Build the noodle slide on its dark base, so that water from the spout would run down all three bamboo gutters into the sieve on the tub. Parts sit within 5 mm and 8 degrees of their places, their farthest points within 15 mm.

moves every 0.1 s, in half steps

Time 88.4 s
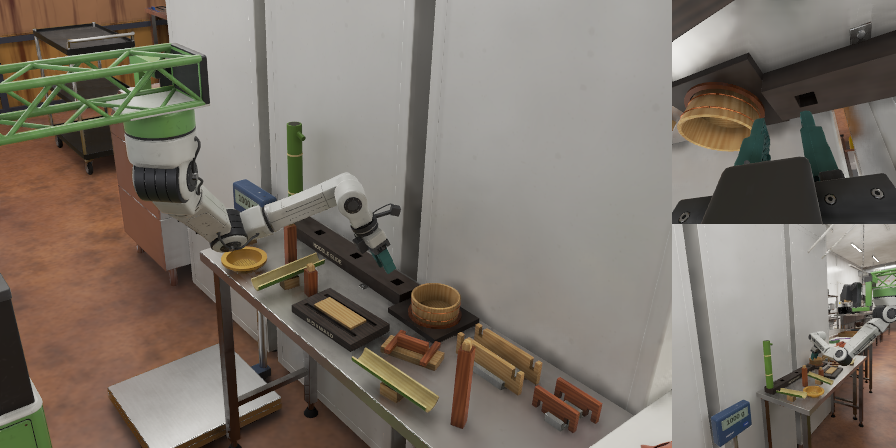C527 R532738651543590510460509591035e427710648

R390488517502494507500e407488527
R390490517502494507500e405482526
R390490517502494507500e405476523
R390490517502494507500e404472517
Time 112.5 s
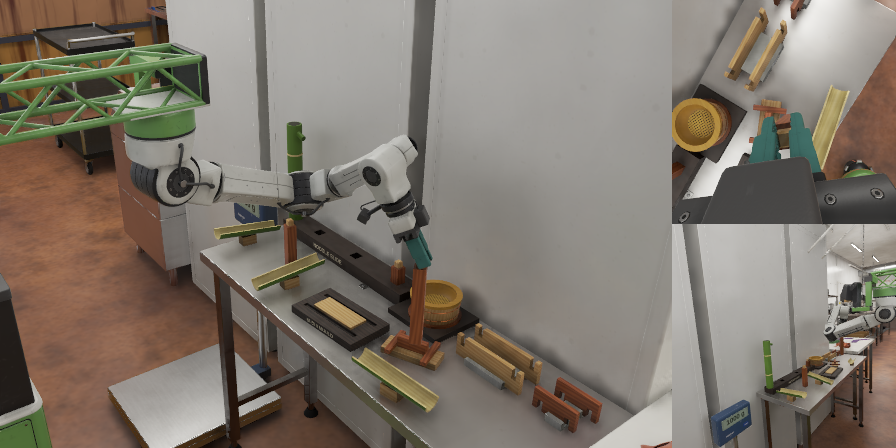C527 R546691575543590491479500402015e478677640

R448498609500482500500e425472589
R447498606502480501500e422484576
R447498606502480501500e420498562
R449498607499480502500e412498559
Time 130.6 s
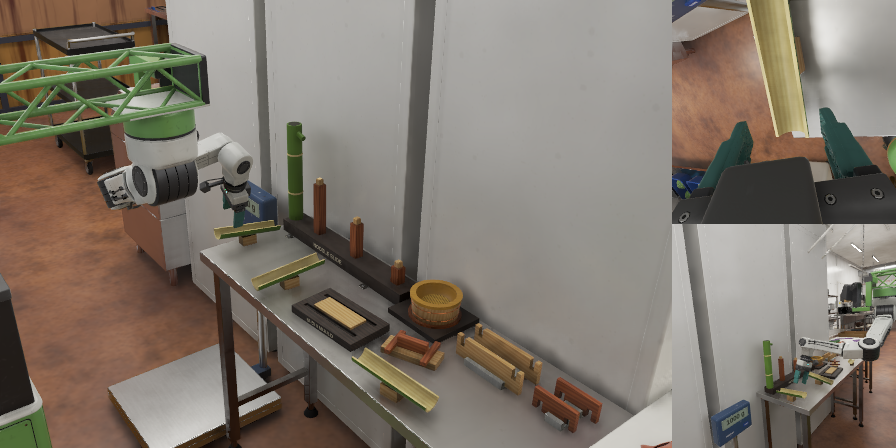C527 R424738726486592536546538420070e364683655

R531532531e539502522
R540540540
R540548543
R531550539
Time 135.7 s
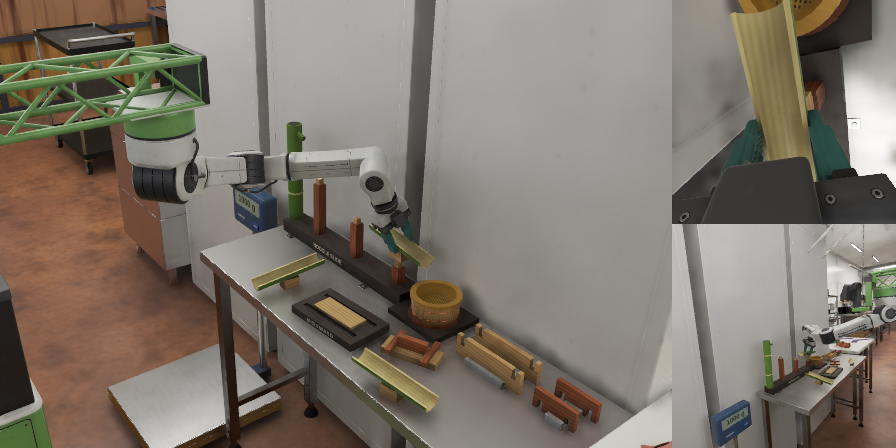C527 R545727661535592517423539449047e442675666

R497506500
R497508500
R497510500
R498510499
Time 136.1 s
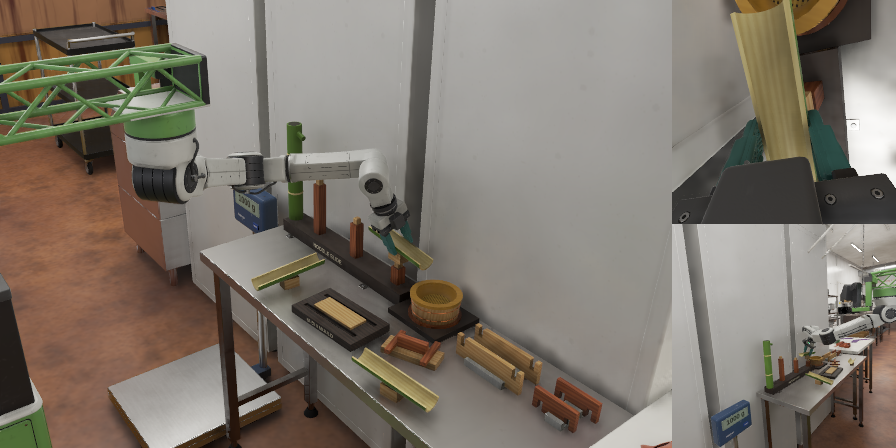C527 R544729662535592517423539449047e442676666

R500510500
R500510500
R498510499499500502500
R497512500
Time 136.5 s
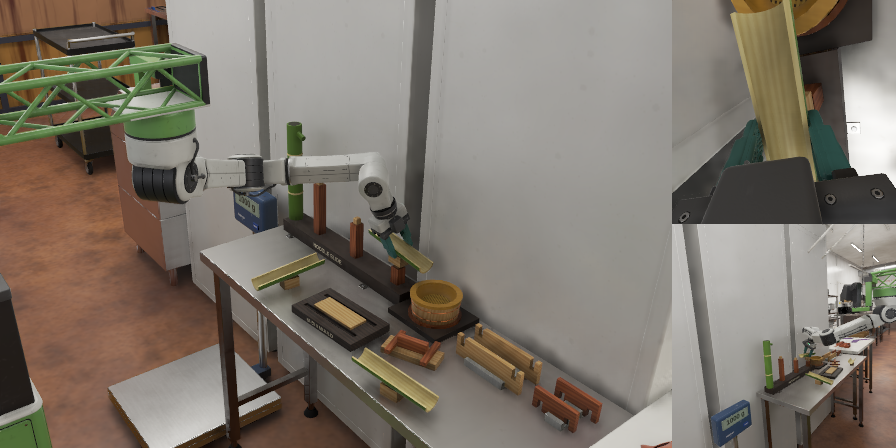C527 R544731662535592517423539449047e442677665

R499510502e500498500
R499510502
R499508502500502500500
R500508500500502500519
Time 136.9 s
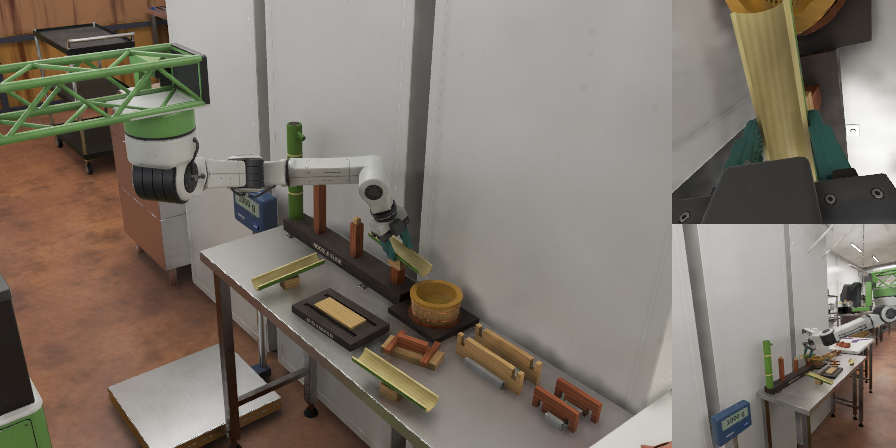C527 R544733662535592516423538449047e442677665

hold
hold
hold
hold
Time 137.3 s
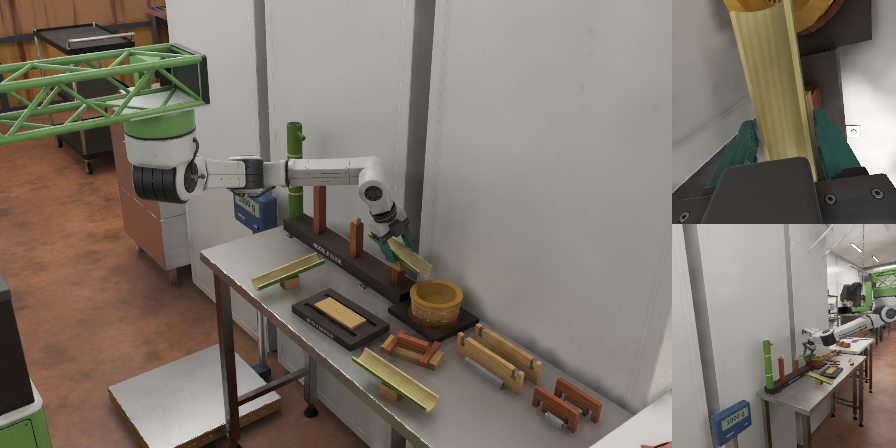C527 R544734662535592516422538450058e442678665

hold
hold
hold
R492482497
R487466490
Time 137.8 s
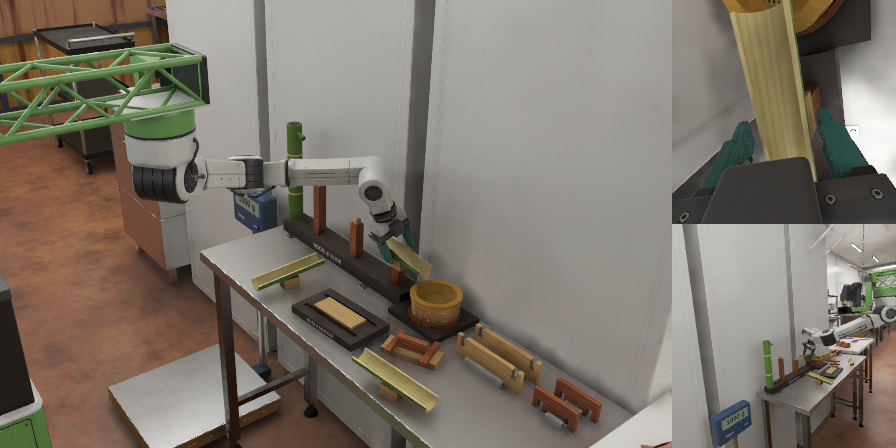C527 R544733661535592516422538450066e441677665

R483456470500498500500
R482460444
R480474417500496500500
R475492401500494500504e512504494
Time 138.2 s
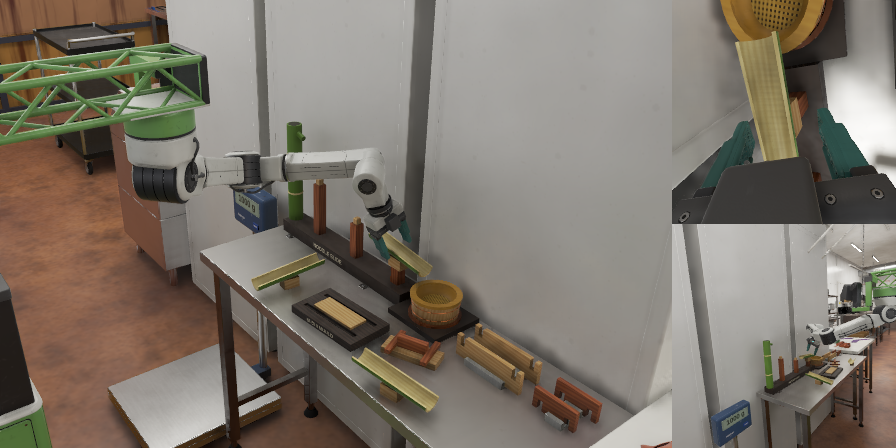C527 R540725651535592517423538448066e441675666

R474506392500494500500e517508490
R474510392500494500500
R472514391499494502500
R472516391499494502500
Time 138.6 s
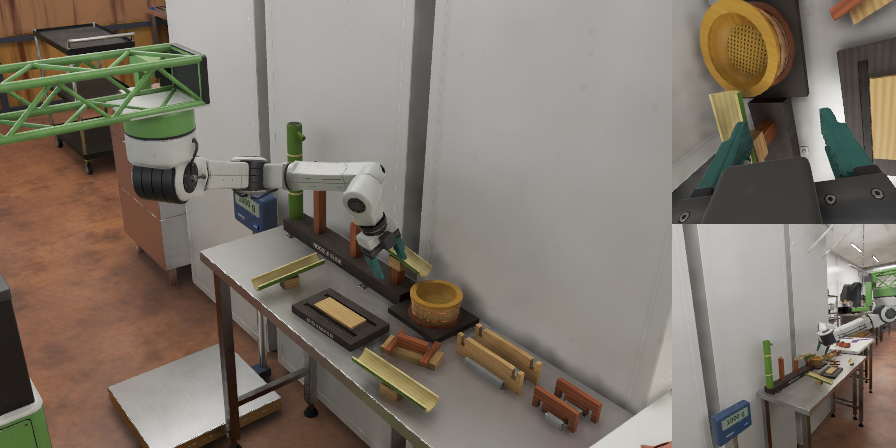C527 R534727628534592518426538445070e445678663

R472516391500494500500
R472516391500494500500
R472516391500494500500
R474514392499494502500e554520455
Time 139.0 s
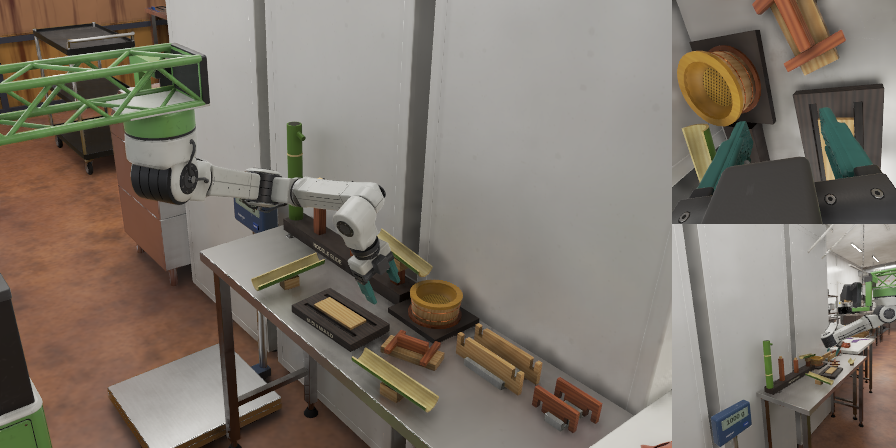C527 R528731606534592520429539442070e454684656

R472514391499494502500
R472514391500494500500
R472516391500494500500e565510441
R473514394500494500500e579478442
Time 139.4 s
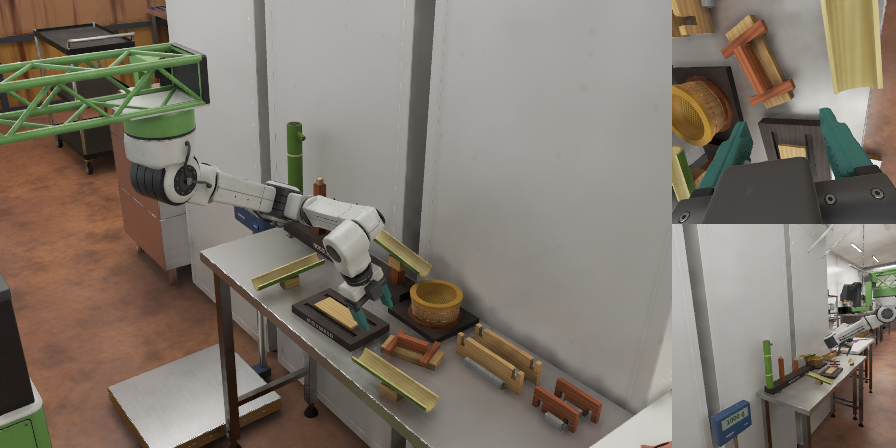C527 R522734583532592521431538438070e466688644

R473514399e585456441
R477512407500496500500e576462437
R483510430500496500500e557472445
R488506453e539476462
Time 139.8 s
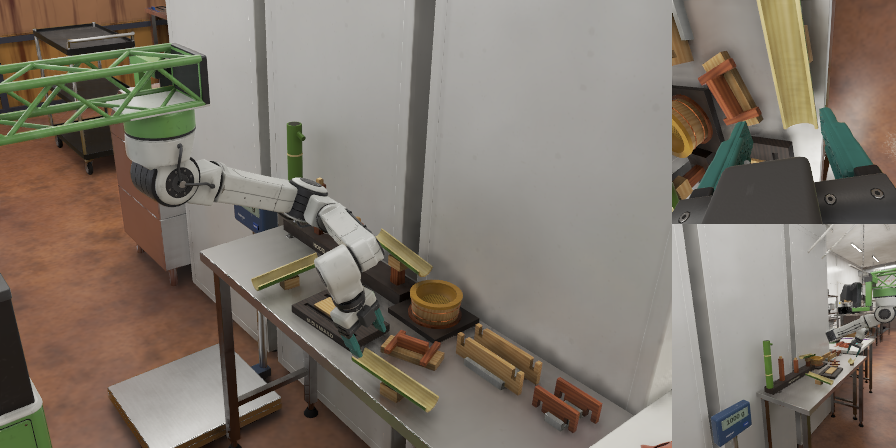C527 R518736564532592523433539436070e482681632

R494502478499498502500e520482483
hold
hold
hold
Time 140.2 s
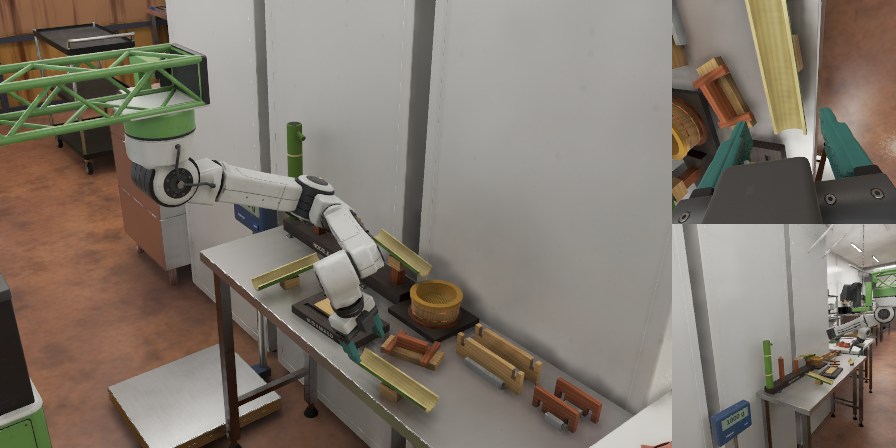C527 R517737561531592523434538435070e484678629

R509508494
R522518487
R540532477
R551542473
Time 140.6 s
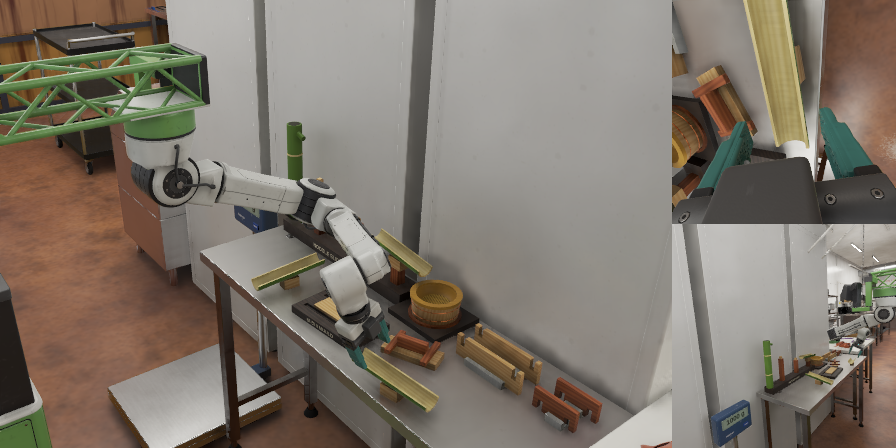C527 R521741559531592523434538436070e486680626

R552550474
R546550482
R530544493
R518536503500500500485
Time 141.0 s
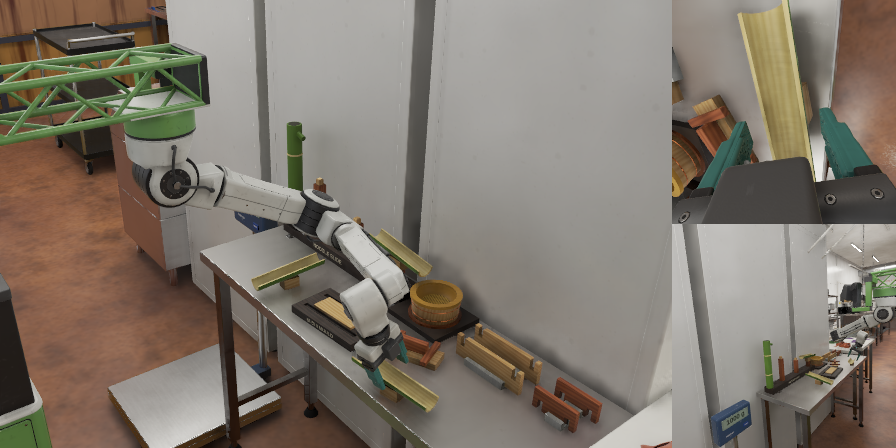C527 R531751555531592523434538435070e487684620

R512530507
R508524506e497504500
R503514502
hold
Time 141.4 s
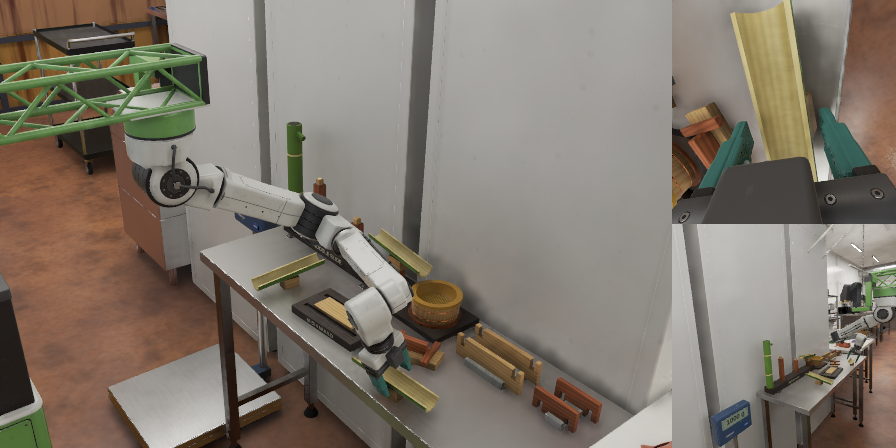C527 R533756556531592523434538436064e486685619

R500500500
R500498500501500498481
hold
hold
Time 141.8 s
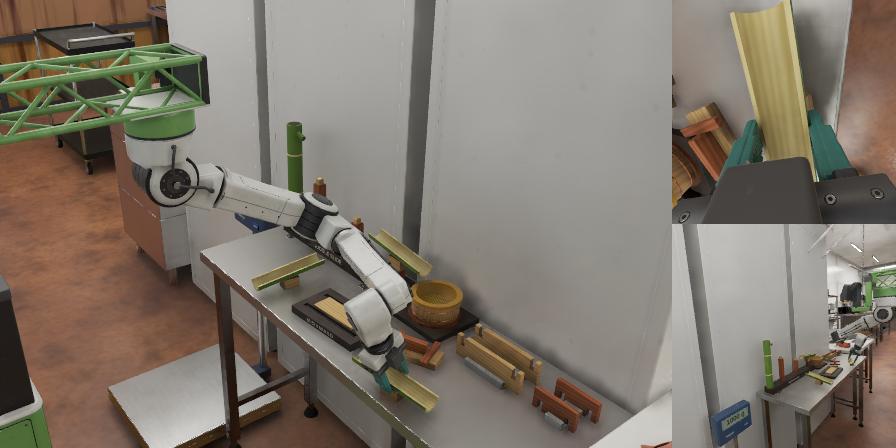C527 R533756556531592523434539436047e487685619

hold
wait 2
R500480500
R499458504
R498432516
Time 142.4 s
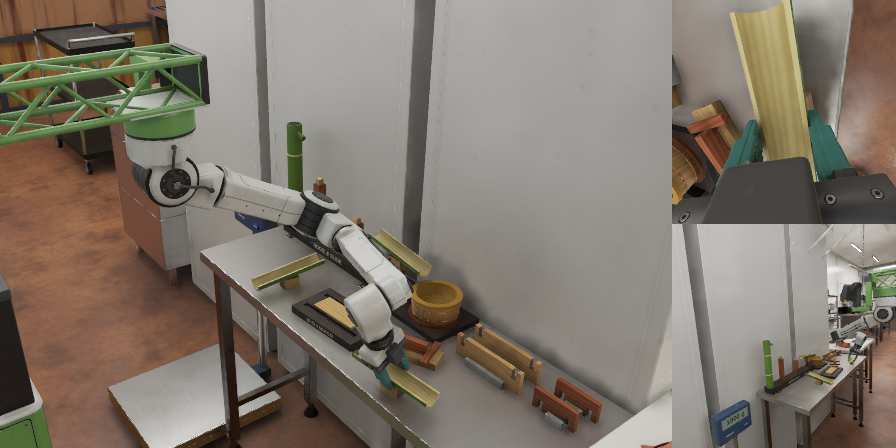C527 R533752556531592523434539436047e487684620

R495416529499502502500e501456541
R495412554e490450560
R492422577500504500500e476450575
R490438593
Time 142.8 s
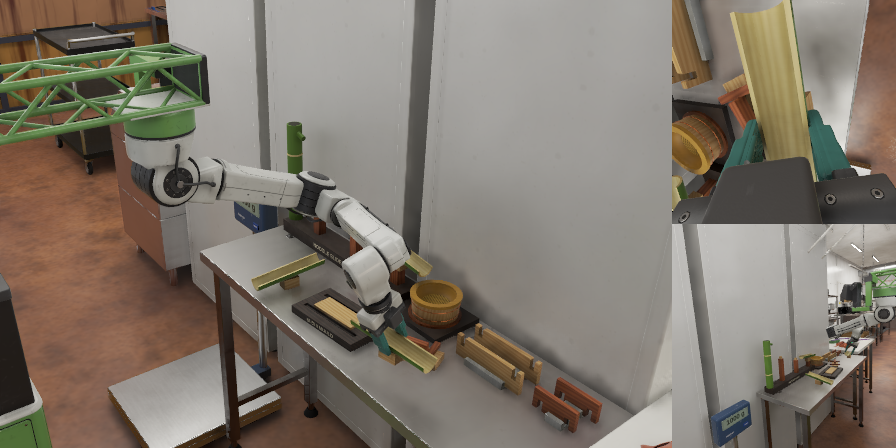C527 R531735567532592522433538437047e485674632

R488454602500504500500
R489468607
R488476612500504500500
R488480612502504501500e425470579
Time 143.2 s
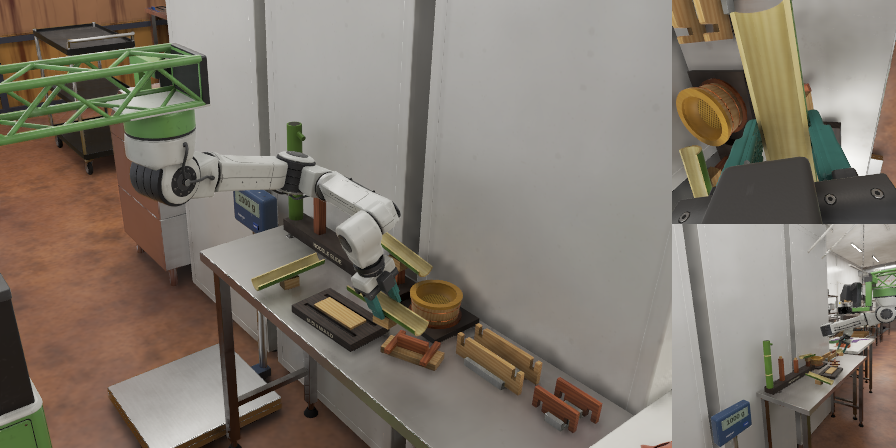C527 R529727589532592521431538438047e472669650

R488480612502504501500
R487480610500504500500
R488480612500504500500
R488480612500504500500
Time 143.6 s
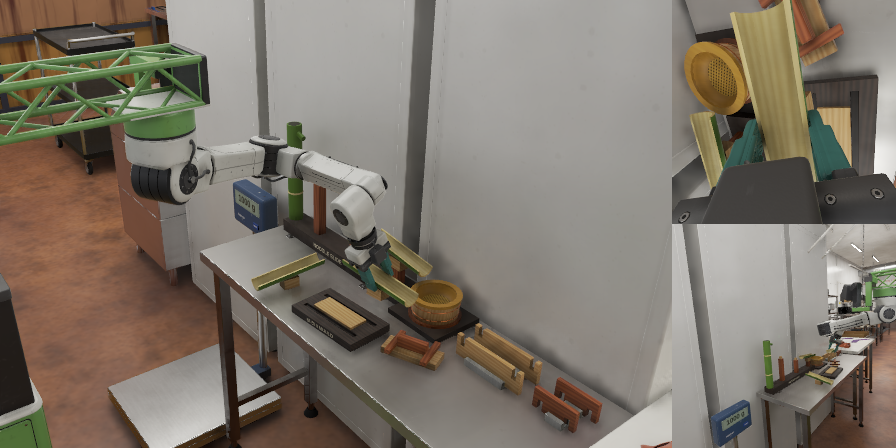C527 R527723612533592520429538441047e454663664

R488478612500504500500e416472544
R487478613500504500500e419472537
R488480612e421480531
R488480612501504498500e427484523
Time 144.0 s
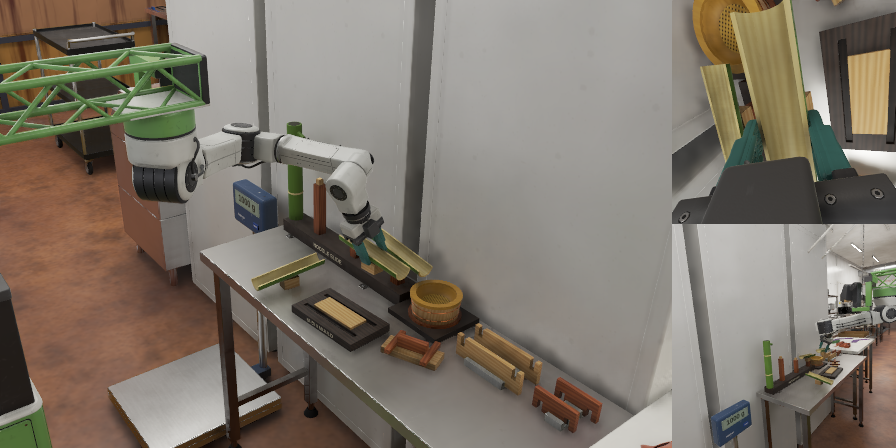C527 R525720633533592519427538443047e437659672

R487480610501504498500e430482520
R487480610500504500500
R488480612500504500500
R488480612500504500500
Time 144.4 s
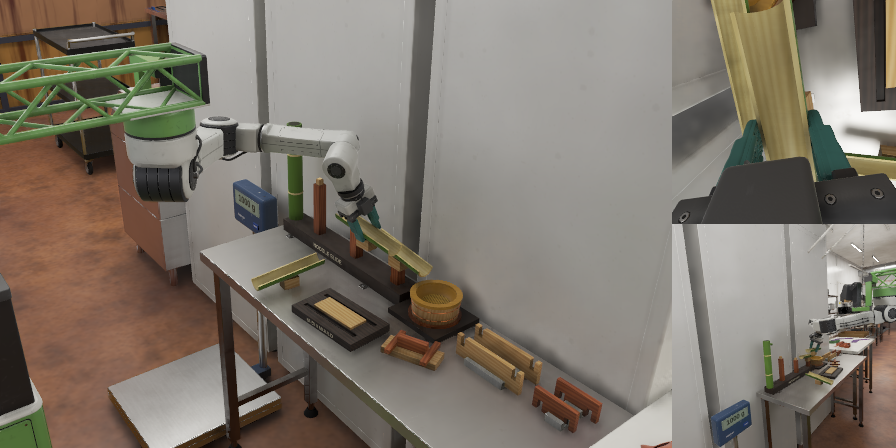C527 R522715659534592518425538445047e424656675

R488480612501504498500
R488480612501504498500e469488504
R487482610500504500500e474508501
R487488606502504501500e484524498
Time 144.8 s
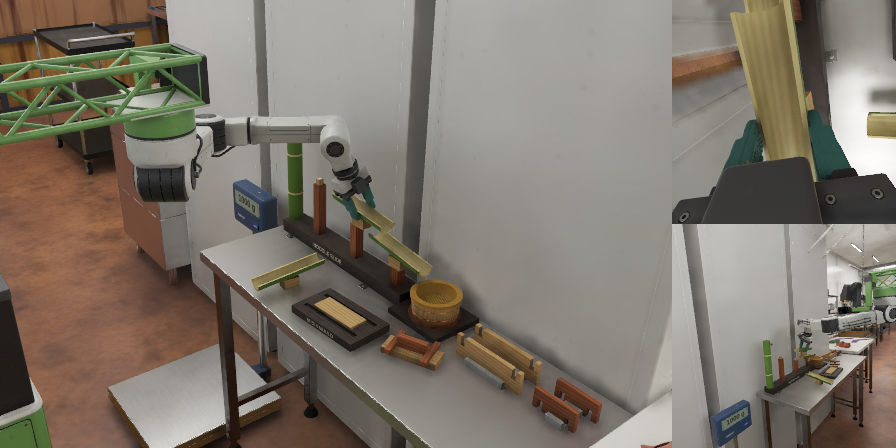C527 R519711683534592517424538448047e417655676

R489498594
R492506570501502498500
R496510542501502498500
R498510519
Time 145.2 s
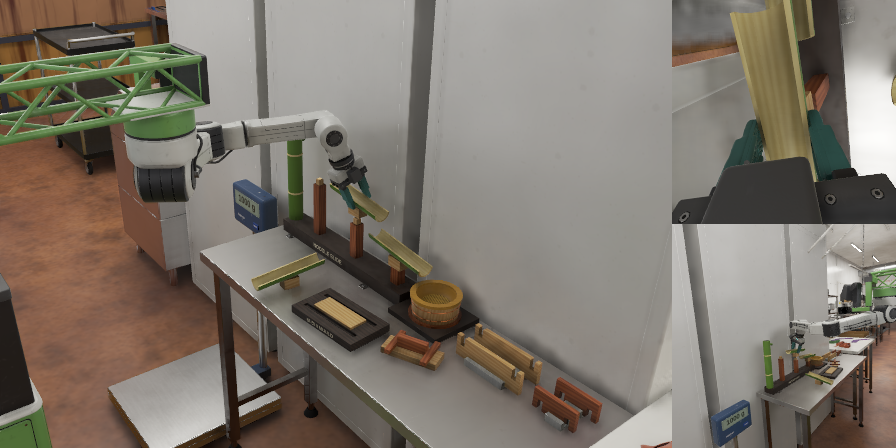C527 R518712698535592516423538449047e415659676

hold
hold
hold
R500502497
R498506496
